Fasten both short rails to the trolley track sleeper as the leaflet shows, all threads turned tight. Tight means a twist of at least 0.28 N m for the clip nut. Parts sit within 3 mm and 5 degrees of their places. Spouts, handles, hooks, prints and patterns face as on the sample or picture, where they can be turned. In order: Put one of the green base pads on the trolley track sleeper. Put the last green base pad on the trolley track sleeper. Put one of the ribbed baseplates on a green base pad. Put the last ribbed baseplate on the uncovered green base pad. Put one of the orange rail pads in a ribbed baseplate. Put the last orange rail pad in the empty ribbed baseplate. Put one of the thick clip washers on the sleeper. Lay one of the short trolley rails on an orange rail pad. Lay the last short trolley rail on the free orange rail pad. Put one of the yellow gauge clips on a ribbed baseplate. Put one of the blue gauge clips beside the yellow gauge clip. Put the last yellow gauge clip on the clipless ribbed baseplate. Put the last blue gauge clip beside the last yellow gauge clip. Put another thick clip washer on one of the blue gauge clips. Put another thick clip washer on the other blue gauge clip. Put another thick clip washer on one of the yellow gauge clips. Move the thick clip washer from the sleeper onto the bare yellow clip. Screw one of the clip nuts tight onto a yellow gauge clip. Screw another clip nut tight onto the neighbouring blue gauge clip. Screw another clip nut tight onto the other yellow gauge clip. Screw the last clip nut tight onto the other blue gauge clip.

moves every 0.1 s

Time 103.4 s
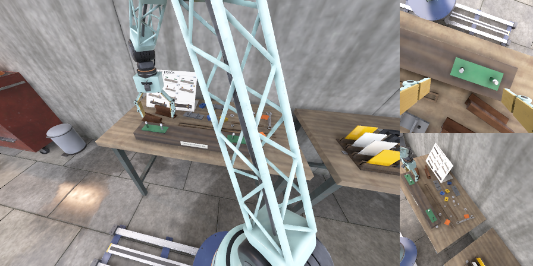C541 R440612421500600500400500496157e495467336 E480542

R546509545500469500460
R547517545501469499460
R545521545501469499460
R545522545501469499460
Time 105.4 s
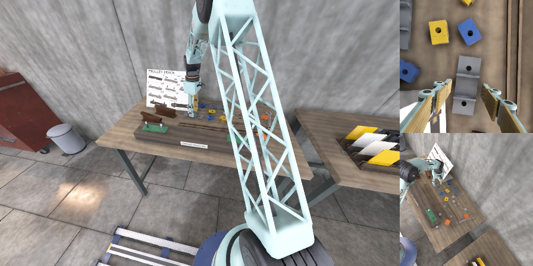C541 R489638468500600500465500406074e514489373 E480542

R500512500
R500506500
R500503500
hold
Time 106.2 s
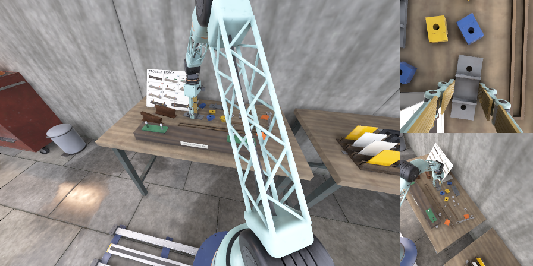C541 R489642468500600500466500406057e514491374 E480542

R500500500500500500490
R500500500500500500490
R500500500500500500490
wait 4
R500494500
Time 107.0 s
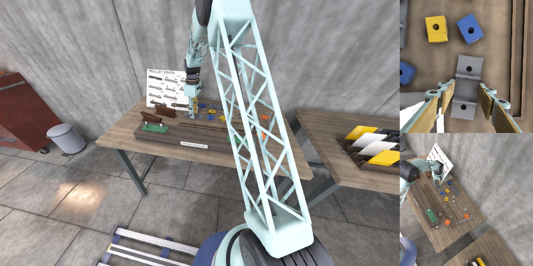C541 R489642468500600500466500406057e514491374 E480542

R499486499
R493474494
R486467487
R478465478500498500500
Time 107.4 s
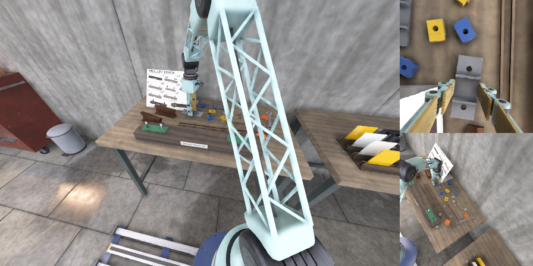C542 R485632465500600500466500406057e514486369 E480542

R471468472500497500500
R466473466500497500500
R462477463499497500500
R459480460499497500500
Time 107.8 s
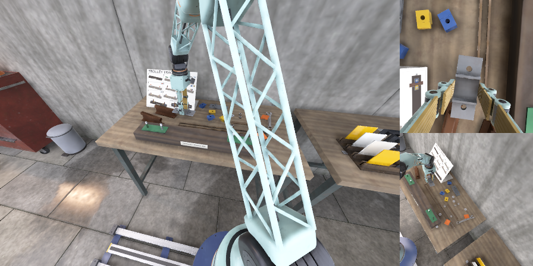C541 R471621450501600501470502404057e508477356 E480542

R458482459498497500500
R457482457498497501500
R456483457498497501500
R457484457499497501500
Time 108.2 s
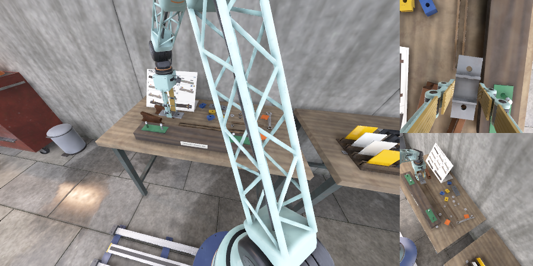C541 R452615432501600501474501403057e501470344 E480542

R458486459499497501500
R461487462499497501500
R464490465498497501500
R469494470498498501500
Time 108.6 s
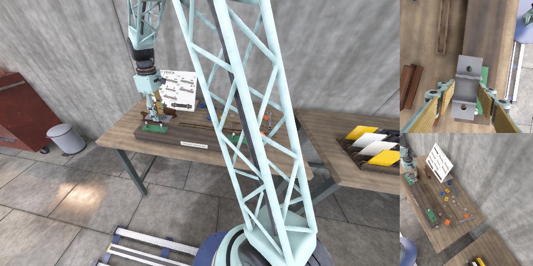C541 R436610417501600501478501402057e494466333 E480542

R475498476499498501500
R485502485
R493505493499499501500
hold
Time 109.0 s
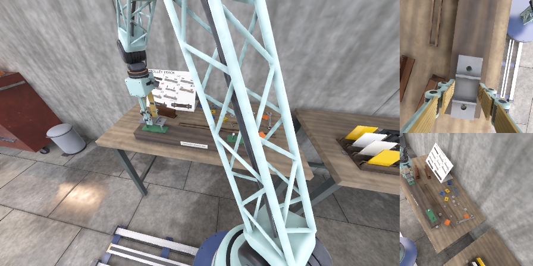C542 R431612411500600501480501402057e491465330 E480542

hold
R500498500
hold
hold
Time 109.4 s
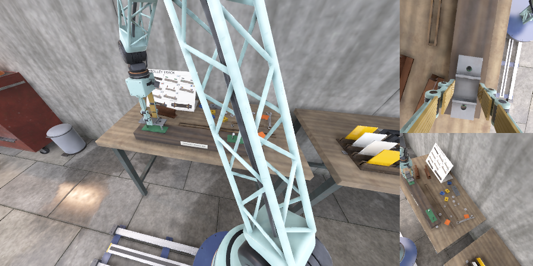C541 R431612411500600500480500402057e491466331 E480542

R500501500500500499500
R500504500
R500507500
R501508499
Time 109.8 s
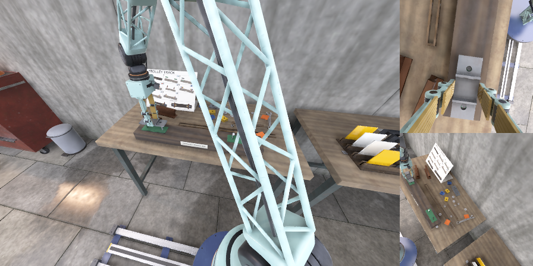C541 R430615411501600500480500402057e490467332 E480542

R500513500
R500517500
R500518500
R501515499
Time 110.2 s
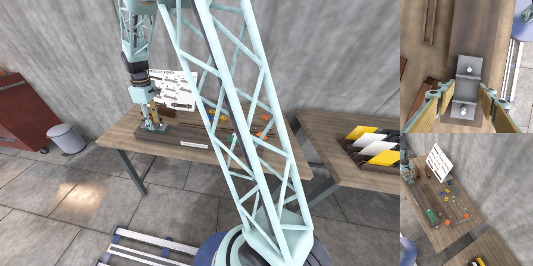C541 R431623411501600500480500402057e488469334 E480542

R500511500
R500507500
hold
hold
hold
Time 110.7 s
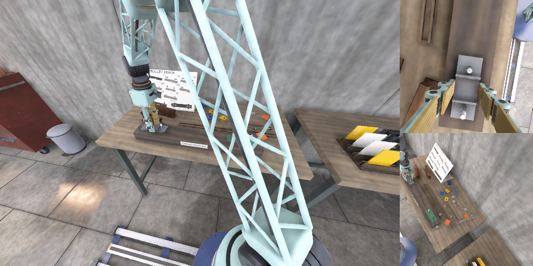C541 R431625411501600500480500402057e487470336 E480542

R500501500500500500512
hold
hold
hold
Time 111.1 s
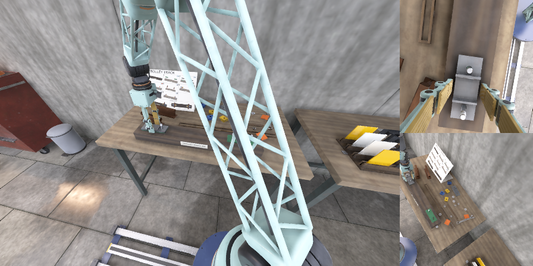C541 R431626411501600500480500402069e487470336 E480542

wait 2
R500494500
R500485500
R503471502
R507463505
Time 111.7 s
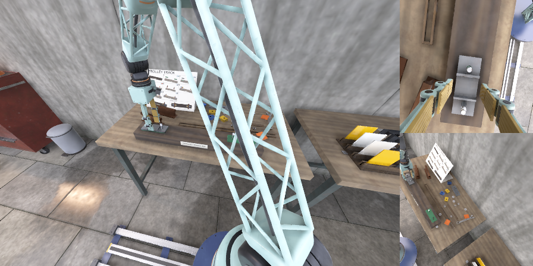C541 R431619412500600500480500402069e489468333 E480542

R516464512
R525472521500501500504
R537488531
R546500538499502500500
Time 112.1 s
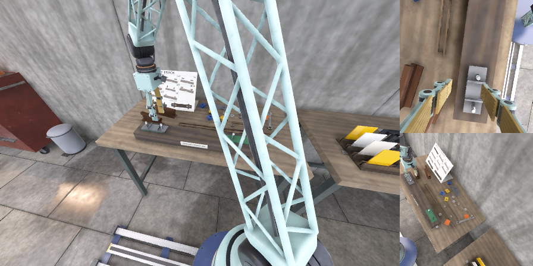C541 R441608420500600501479501402073e497465333 E480542

R550509542
R551513542500502499500
R551513542
R552513543501502499500
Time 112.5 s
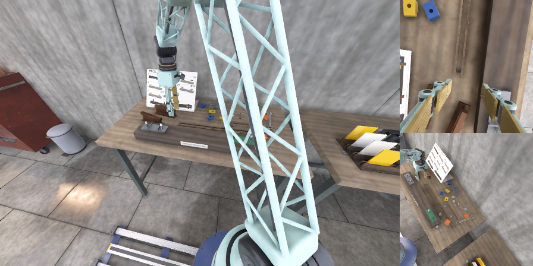C542 R462612437499600499477499403073e505469345 E480542

R552513542
R552514542502502499500
R551514541
R551514542502502498500
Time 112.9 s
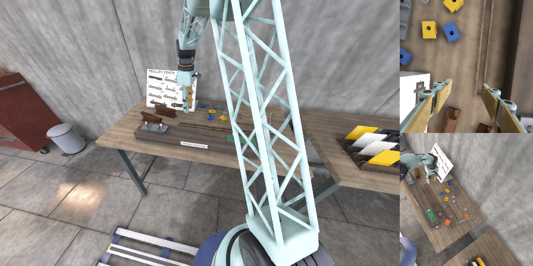C541 R483617454499600499475498403073e515475357 E480542

R551514542
R552513543502502499500
R552513542502502499500
R552514542
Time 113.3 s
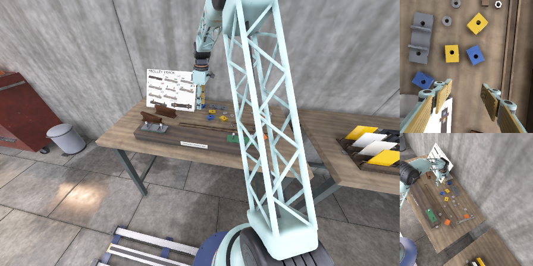C541 R505622472499600498472498404073e525484369 E480542

R551514543502502498500
R551514542
R549513540502502499500
R546513538
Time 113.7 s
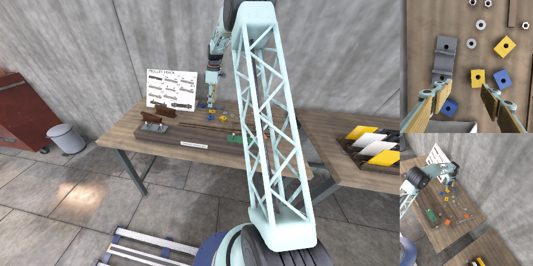C541 R526628489499600498470498405073e535496382 E480542

R539511533502501499500
R530509526
R520505517
R512504510502501499500
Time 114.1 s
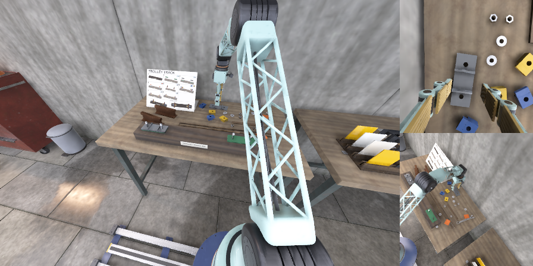C542 R540631499499600499469498405073e542505390 E480542

R505502505
hold
hold
hold
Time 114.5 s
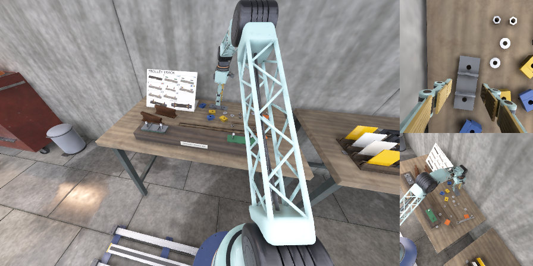C541 R541631501500600500468500405073e543506390 E480542

R499506500
R499512499
R500519500
R500519500500499500500
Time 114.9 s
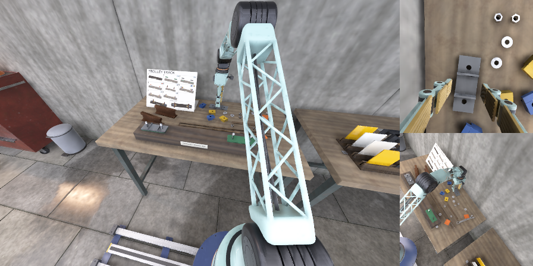C542 R541635501500600500468500405073e543507391 E480542

R500517500
R500513499
R500507500
R500503500
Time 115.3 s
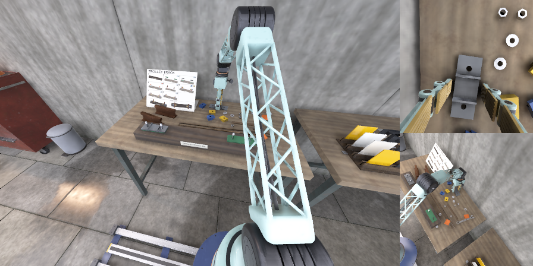C541 R541642501500600500469500405073e543509393 E480542

hold
R500500500500500500460
R500500500500500500460
R500500500500500500460
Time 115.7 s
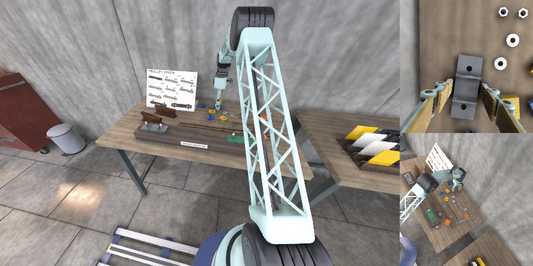C541 R541642501500600500469500405063e543509393 E480542

R500500500500500500460
R500500500500500500460
R500500500500500500490
R500500500500500500490
R500500500500500500490
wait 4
R500495500
R500490498
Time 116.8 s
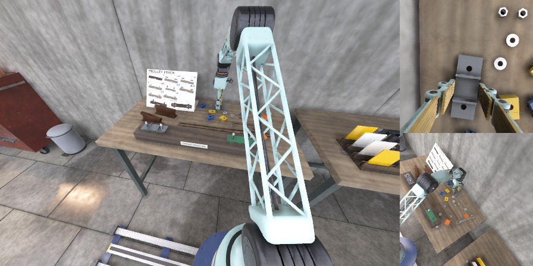C542 R541641500500600500469500405057e543509392 E480542

R502485489
R503482479
R505479468500499500500
R506479461
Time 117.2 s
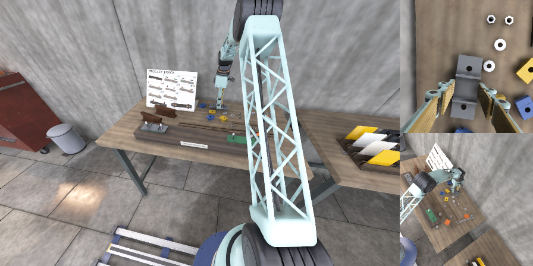C542 R542635493500600501470501405057e543499385 E480542

R508482455499499500500
R508483451498499500500
R509482448498498500500
R509482445
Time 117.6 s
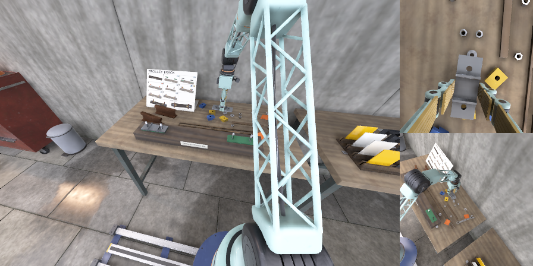C542 R545629473500600503472502404057e545483370 E480542

R510483442497498500500
R510483440
R510482440497498500500
R510482440
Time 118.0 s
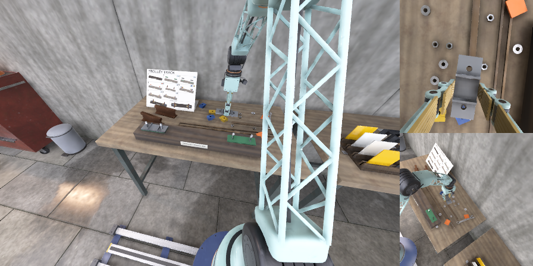C542 R549623448500600503474502403057e547467351 E480542

R510483439497498499500
R510483440
R510483440497499500500
R510483441497498500500
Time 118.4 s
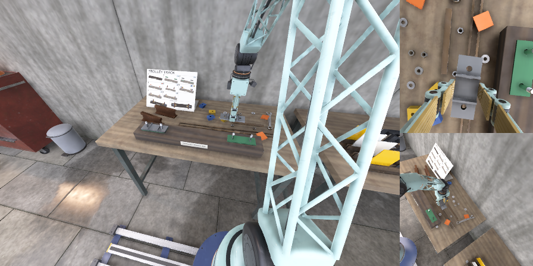C541 R553616423500600503476502403057e549455331 E480542

R509485443
R509486446
R508488449497499500500
R508490453497498500500
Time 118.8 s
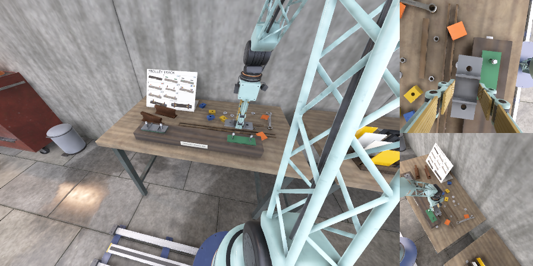C541 R557611400500600502478502402057e549447311 E480542

R507494460
R506498469
R503502481498499499500
R501504491
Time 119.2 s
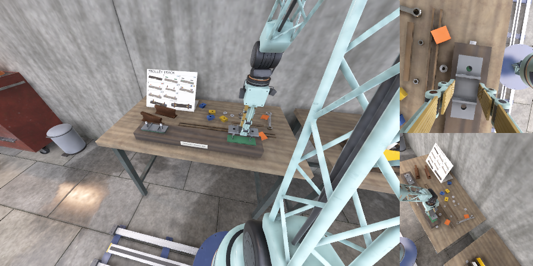C541 R559611386500600501480501402057e550444301 E480542

R500503498
hold
hold
hold
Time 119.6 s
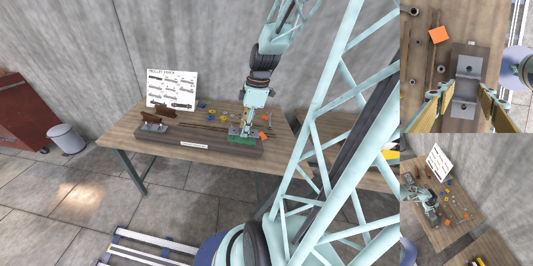C541 R559612385500600500480500402057e550444302 E480542

R500501500
R500505500
R500507500
R500508500
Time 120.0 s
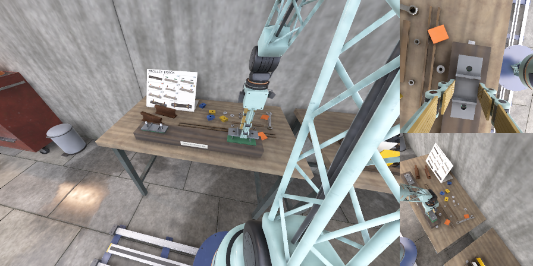C542 R559614385500600500480500402057e550445304 E480542

R500512500
R500517500
R500518499
R500516499
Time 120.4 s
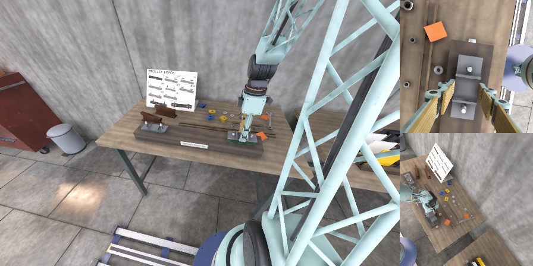C542 R559622385500600500480500402057e550447309 E480542

R500511500
R500506500
R500502500
hold
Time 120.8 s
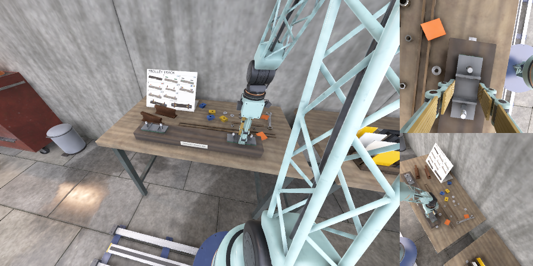C541 R559625385500600500481500402057e551448313 E480542

hold
R500501500500500500512
hold
hold
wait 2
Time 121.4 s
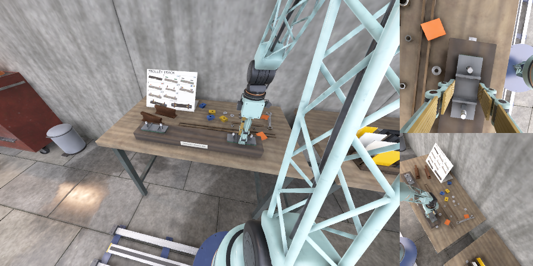C541 R559625385500600500480500402059e551448313 E480542

hold
hold
hold
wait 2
R500493500
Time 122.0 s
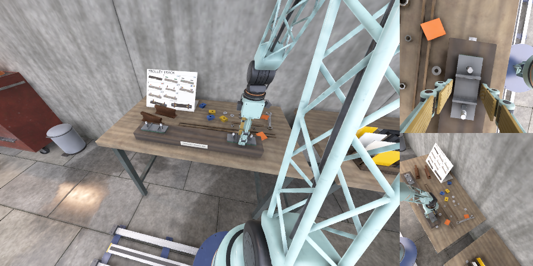C541 R559626385500600500480500402069e551448313 E480542

R501485500
R503473501500499500500
R508467504501497500504
R518468509502493499500
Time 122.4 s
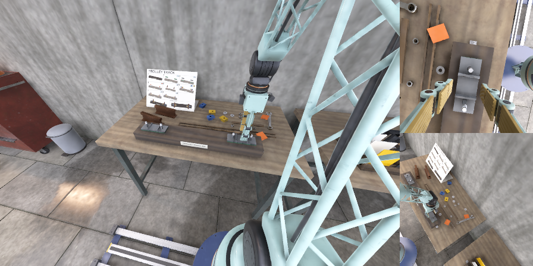C541 R561616386500600501482501402069e551445305 E480542

R530478514503489499500
R544489522505484498500
R554495526506481498500
R555497527507480497500
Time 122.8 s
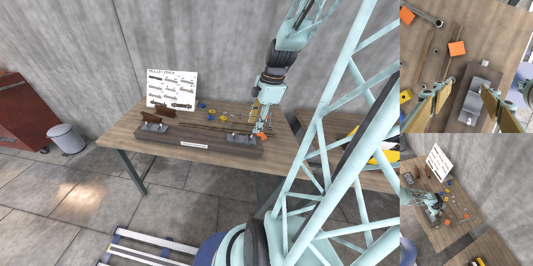C541 R577609394500600507504507400073e556445303 E480542

R551499525507482496500
R543503520506485495500
R535513518505488495500
R525528512504491495500
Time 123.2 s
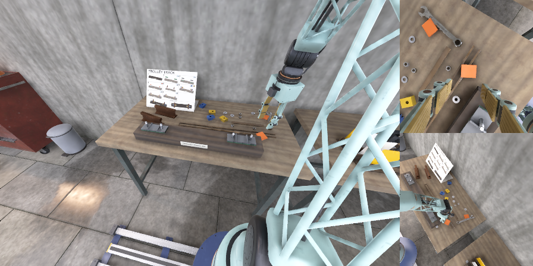C542 R595611403500599515527514405073e564448309 E480542

R517541508503494496500
R510545505
R504539502
R501527500
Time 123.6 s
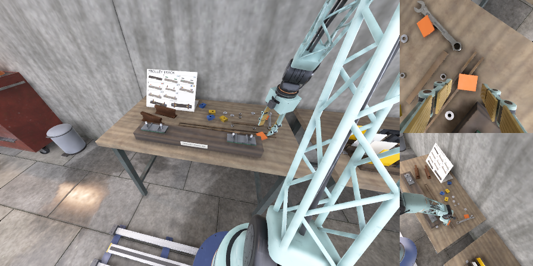C541 R600627405502599517532515407073e570453321 E480542

R500517500
R500507499501500499500
hold
hold
